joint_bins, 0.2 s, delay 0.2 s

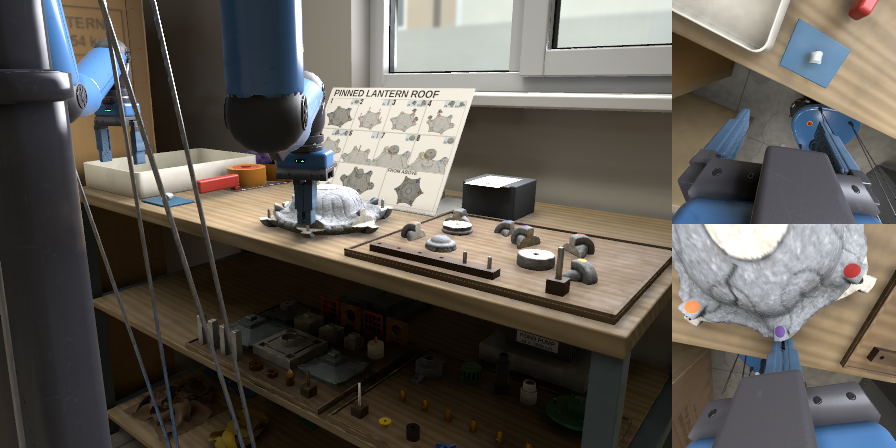R joints -22 -5 104 0 -99 12, 382 -97 45, 0 0 -100, 17 -99 0, 5. L joints 29 10 101 0 -111 -29, 438 414 120, 0 0 -100, 0 -100 0, 94. Torso joints 734. Base. Camera -498 -594 296, 87 43 -25, 44 -90 -1

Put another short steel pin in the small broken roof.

128 128 128 128 128 128 53 128 128 128 128 128 128 255 128 128 128 128
